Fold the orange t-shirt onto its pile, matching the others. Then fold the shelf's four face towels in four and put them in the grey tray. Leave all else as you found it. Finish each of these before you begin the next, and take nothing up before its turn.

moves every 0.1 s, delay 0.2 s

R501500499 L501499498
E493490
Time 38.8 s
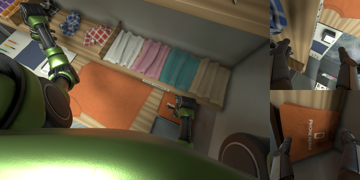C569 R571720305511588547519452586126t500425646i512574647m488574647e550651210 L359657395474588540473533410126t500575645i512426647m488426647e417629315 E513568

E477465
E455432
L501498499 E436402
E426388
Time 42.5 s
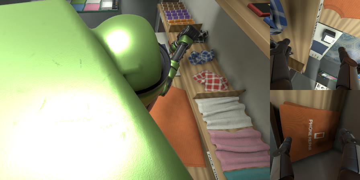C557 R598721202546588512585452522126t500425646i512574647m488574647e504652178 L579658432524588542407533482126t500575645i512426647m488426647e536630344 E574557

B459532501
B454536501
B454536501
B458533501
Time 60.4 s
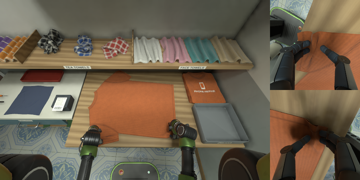C555 R566721318500600500523500403021t500480645i512519646m488518647e551653218 L440721308501600500460500592024t500522646i512481647m488480647e447650207 E500554

R499502503t500505500i500496500m500495500 L498502503t500494500i500505500m500506500
R499502503t500505500i500496500m500495500 L498502503t500494500i500505500
R499502503t500505500i500496500m500495500 L498502503i500506500m500506500
R499502504t500505500i500496500m500495500 L499503502t500494500i500506500m500506500
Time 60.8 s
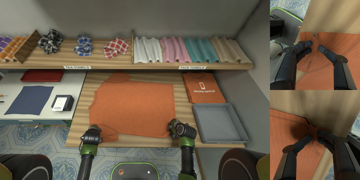C555 R566721319500600500522500403012t500485646i512515646m488513647e551654218 L440721309501600500460500592013t500516646i512486647m488486647e447650208 E500554

Rt500505500i500496500m500495500 L499502502t500494500i500506500m500506500
Rt500505500i500496500m500494500 L499502502t500494500i500506500m500506500
R500503501t500506500i500496501m500494500 L499503502t500494500i500506500m500506500
Rt500504499i500496500m500494499 L499503501t500494499i500506499m500507499
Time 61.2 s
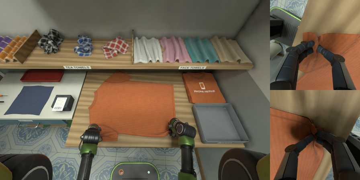C555 R565721320500600500522500403004t500489646i512511646m488509647e552654219 L439721310501600500460500592002t500510646i512491647m488491647e448651209 E500554

R500502500t500501499i500495500m500496499 L499503501t500499499i500507499m500507499
Ri500494499m500498499 L499503500t500496498i500504498m500504498
Ri500494499 Lt500484492i500513494m500513494
Ri500494499 Lt500471484i500522488m500522488
Ri500494499 L500502500t500464476i500528483m500528483
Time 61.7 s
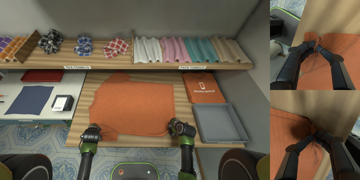C555 R565721320500600500522500403002t500488646i512507647m488507647e552654220 L439721311501600500460501592000t500510646i512494648m488494648e448651210 E500554

Rt500508496i500494497m500493497
Rt500521489i500485492m500483492 Lt500466476
Rt500532480i500476486m500474486
Rt500534478i500473484m500473484
hold
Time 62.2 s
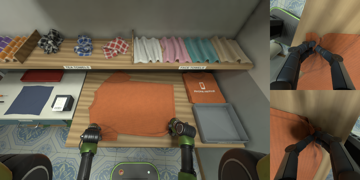C555 R565721320500600500522500403000t500489645i512505647m488506647e552654219 L439721310500600500460501592000t500507645i512494647m488495647e448651210 E500554

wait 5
R500500500 L500498499
R500498500 L500494500
R500495500 L500489501
R501492501 L500484502
R501489501 L500478503501500501500
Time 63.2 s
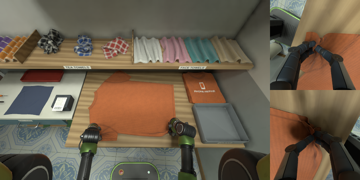C555 R565721320500600500522500403000t500489645i512505647m488506647e552654219 L439720310501600499460501592000t500507645i512494647m488495647e448651209 E500554

R502487502 L500474504
R501486502 L500471506
R501486503 L500471509
R501486504 L501472512
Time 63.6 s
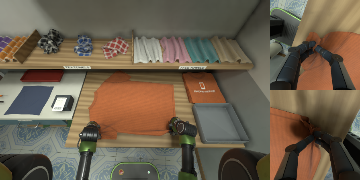C555 R566717320500600500522500403000t500489645i512505647m488505646e552654219 L439712312500600500460500592000t500507645i512494647m488495647e447651209 E500554

R502487505 L501473514
R502487505 L501473516
R502488506 L501475517
R502489506 L502476519
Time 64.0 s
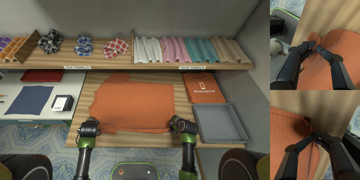C555 R566713322500600500522500403000t500489645i512505647m488505646e552654221 L439703316500600500460500592000t500507645i512494647m488495647e447653213 E500554

R502489507 L502477520
R502490507 L503479522
R502490508 L503480524
R501491508 L503482525
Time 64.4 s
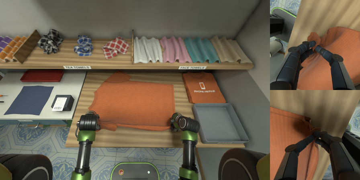C555 R567709324500600500522500403000t500489645i512505647m488505646e552655223 L440696322500600500460500592000t500507645i512494647m488495647e447655221 E500554

R501492509 L503483525
R501493509 L503485526
R501493510 L503486527
R501494509 L503488528
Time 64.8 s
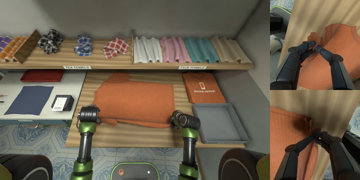C555 R567707327500600500522500403000t500489645i512505647m488505646e553656226 L441691330500600500460500592000t500507645i512494647m488495647e447657231 E500554

R501495509 L504490528
R502496510 L504492529
R502496510 L504494529
R502497510 L504495529
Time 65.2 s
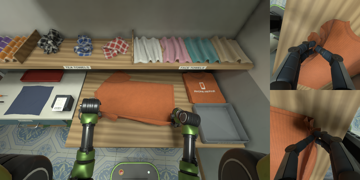C555 R567705330500600500522500403000t500489645i512505647m488505646e554656229 L442688340500600500460500592000t500507645i512494647m488495647e447658241 E500554

R501498510 L503496529
R501499510 L503498529
R501500509 L503500529
R501500509 L503502526
